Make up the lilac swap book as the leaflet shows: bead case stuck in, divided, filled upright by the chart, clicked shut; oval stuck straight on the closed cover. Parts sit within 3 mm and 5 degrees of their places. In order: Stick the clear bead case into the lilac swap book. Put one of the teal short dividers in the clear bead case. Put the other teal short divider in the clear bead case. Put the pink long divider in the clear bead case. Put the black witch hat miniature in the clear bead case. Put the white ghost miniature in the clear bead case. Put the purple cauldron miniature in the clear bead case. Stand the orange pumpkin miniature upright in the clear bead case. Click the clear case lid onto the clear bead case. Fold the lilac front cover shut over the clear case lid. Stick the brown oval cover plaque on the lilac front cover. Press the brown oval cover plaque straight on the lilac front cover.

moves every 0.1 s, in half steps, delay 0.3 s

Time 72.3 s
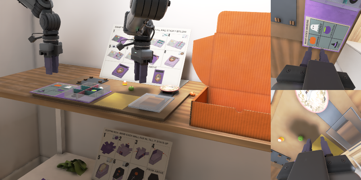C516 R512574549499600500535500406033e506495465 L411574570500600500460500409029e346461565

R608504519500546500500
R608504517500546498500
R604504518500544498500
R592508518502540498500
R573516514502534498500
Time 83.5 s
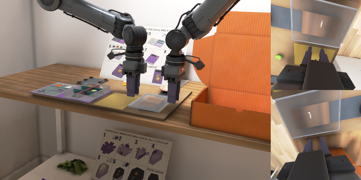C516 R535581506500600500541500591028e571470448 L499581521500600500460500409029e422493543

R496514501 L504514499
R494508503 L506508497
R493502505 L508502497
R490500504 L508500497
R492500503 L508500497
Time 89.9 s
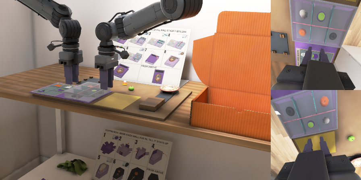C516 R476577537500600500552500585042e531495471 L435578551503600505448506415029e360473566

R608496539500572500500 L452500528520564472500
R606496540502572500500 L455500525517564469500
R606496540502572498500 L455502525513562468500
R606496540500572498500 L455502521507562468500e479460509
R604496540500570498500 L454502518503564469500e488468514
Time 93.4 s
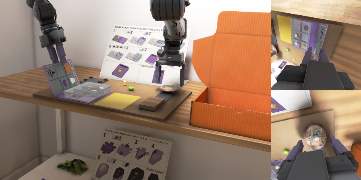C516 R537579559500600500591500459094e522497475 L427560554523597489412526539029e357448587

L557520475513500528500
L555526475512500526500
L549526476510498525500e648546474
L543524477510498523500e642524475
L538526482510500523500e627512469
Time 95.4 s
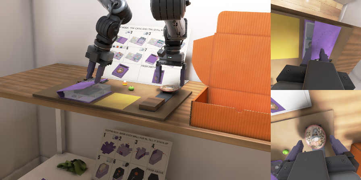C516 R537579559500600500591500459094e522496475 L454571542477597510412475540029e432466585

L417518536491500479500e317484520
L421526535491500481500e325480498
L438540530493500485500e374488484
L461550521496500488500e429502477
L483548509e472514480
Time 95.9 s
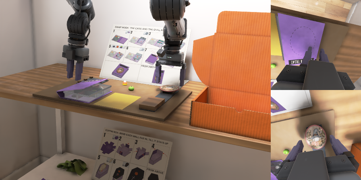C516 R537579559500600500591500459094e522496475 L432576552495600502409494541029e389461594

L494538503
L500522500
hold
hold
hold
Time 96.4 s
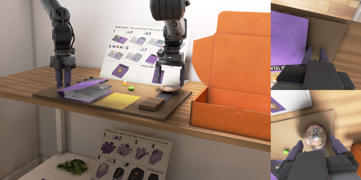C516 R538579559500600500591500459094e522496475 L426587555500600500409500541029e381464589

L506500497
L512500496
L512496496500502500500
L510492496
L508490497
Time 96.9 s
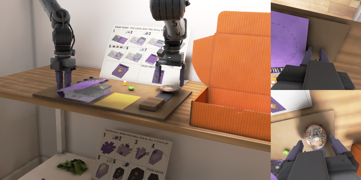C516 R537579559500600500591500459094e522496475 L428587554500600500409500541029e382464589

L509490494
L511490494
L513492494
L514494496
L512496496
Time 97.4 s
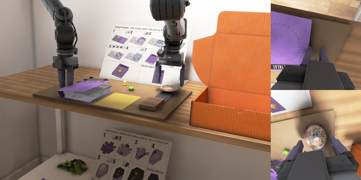C516 R537579559500600500591500459094e522496475 L430584553500600500409500542029e383464590

L510498496
L508498497
L504500497
L500500500
L492498503
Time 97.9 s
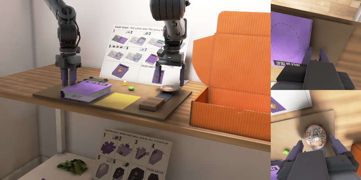C516 R537579559500600500591500459094e522496475 L433583552500600500409500542029e384465590

L485496507
L473490510
L464482516
L451476522
L442472528
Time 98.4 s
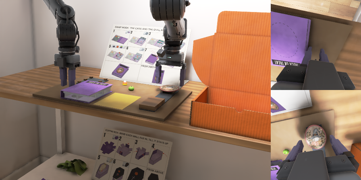C516 R538579559500600500591500459094e522496475 L430582553500600500409500542029e381463590

L440472528e426460492
L445474525
R500500500 L457480519
L472484515
L485492508
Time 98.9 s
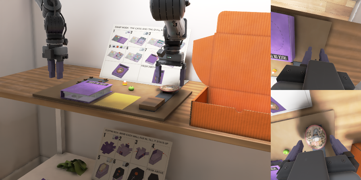C516 R537579559500600500591500459094e522497475 L414575560500600500409500542029e365453590

L494498501
hold
hold
R500510500
R500520498
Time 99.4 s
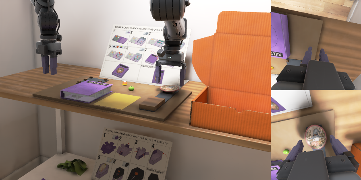C516 R538579559500600500591500459094e522497475 L411572562500600500409500542029e360449589

R500522498500498500500
R500516500
R502508500
hold
R500500500
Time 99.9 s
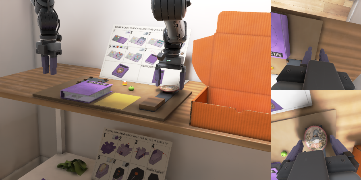C516 R537583559500600500591500459094e523496476 L411573562500600500409500542029e360449589

hold
R498500500500500500479
hold
R500500500
hold
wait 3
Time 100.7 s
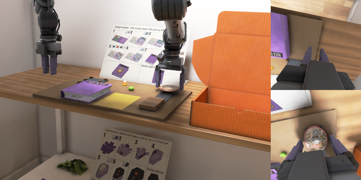C516 R538583559500600500591500459086e523496476 L411573562500600500409500542029e360449589

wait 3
R500488500
R496476499
R470468493
R441464485
R410476480
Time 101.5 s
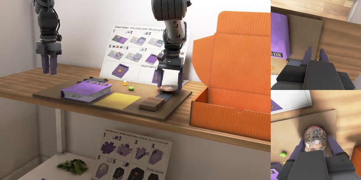C516 R537580559500600500591500459079e523497475 L411573562500600500409500542029e360449589

R393492477
R386498474
R384498472
R382498474
R384498474
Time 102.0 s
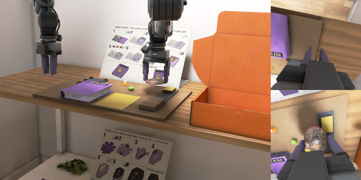C516 R513575553501600500591499459079e520496466 L410573562500600500409500542029e360449589

R386498474500502502500
R384498474
R382498474500500500500
R387498476
R399500476
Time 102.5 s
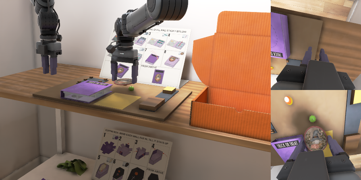C516 R483575546500600500591500458079e520496467 L411573562500600500409500542029e361449589

R416504479
R439512486
R460516490e484498517
R481510495
hold
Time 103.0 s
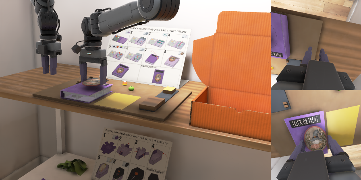C516 R456575540501600500591499459079e513497475 L410573562500600500409500542029e361449589

R500500500
hold
hold
hold
hold
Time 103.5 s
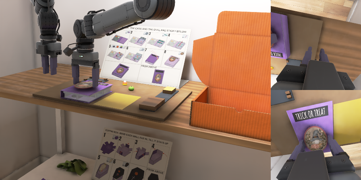C516 R452577539501600500591500459079e512496476 L411573562500600500409500542029e361449589

hold
R500506500
R500512500
R500512500
R500510500
R500506500
hold
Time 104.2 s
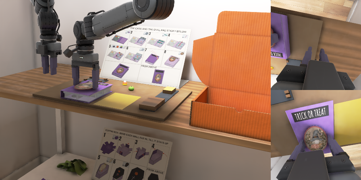C516 R452579539501600500591499459079e511496477 L411573562500600500409500542029e361449589

hold
R500500500500500500510
R500500500500500500507
hold
hold
hold
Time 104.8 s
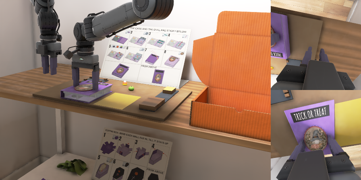C516 R452580539500600500591500459079e511496477 L411573562500600500409500542029e361449589

hold
R500496500
R500488500
R500486500
hold
hold
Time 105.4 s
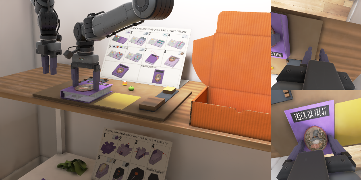C516 R452579539501600500591500459086e512496476 L411573562500600500409500542029e361449589

hold
R500500500500502500460
hold
hold
hold
hold
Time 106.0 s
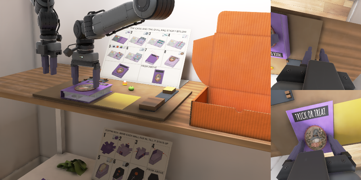C516 R452578539501600500591500458086e512496476 L411573562500600500409500542029e361449589

hold
hold
hold
R500502500
R502506500
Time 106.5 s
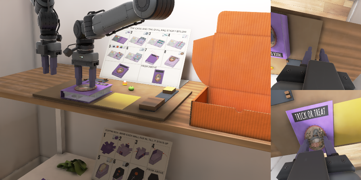C516 R452578539500600500591500458046e512496476 L411573562500600500409500542029e361449589

R502510500
R500510500
R498506500
R500506500
R502508500
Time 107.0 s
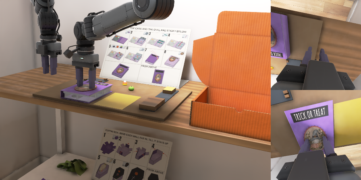C516 R452579539500600500591500458046e511496476 L411572562500600500409500542029e361449589

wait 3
R502502500
R502496500
R502482500
R500470500
R500478500
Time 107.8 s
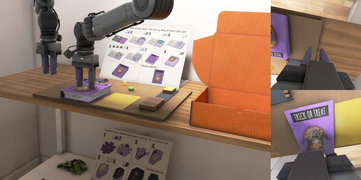C516 R452579539500600500591500458046e511497476 L410573562500600500409500542029e361449589

hold
hold
hold
R508474497500498500540 L500500500500500500540
R521452493500498500540 L500500500500500500540
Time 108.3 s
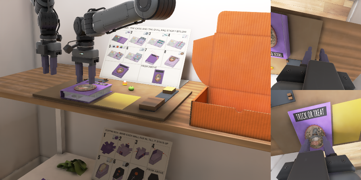C516 R452575539500600500591500458046e513497476 L411572562500600500409500542029e361449589

R550456484500500500540 L502500500500500500540
R573470476500502500540 L500500500500500500540
R586486470500500500530 L502502500500500500540
R588496469 L500500500500500500540
R581500473 L500500500500500500534
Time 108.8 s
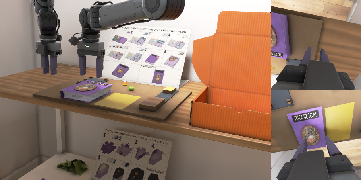C516 R465565535500600501591500458085e522496469 L411572562500600500409500542053e361449589

R569500477
R554500483
R539502488
R519500495
hold
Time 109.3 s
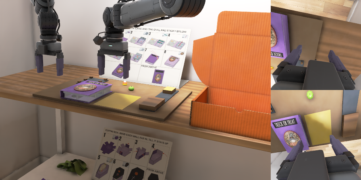C516 R483565529500600500591500459094e530492453 L411573562500600500409500542094e361449589

hold
hold
hold
hold
hold
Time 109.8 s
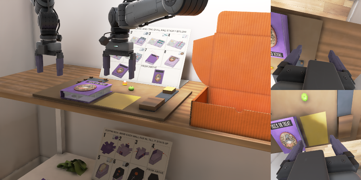C516 R485565528500600500591500458094e530492451 L411573562500600500409500542094e361449589

hold
hold
hold
hold
hold
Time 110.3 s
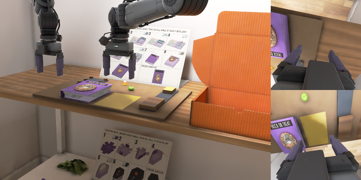C516 R485565528500600500591500458094e530492451 L411573562500600500409500542094e361449589

hold
hold
hold
hold
hold
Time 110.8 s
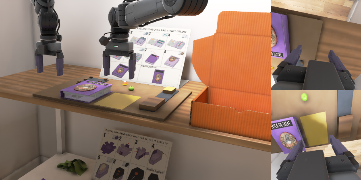C516 R485565528500600500591500458094e530492451 L411573562500600500409500542094e361449589

done
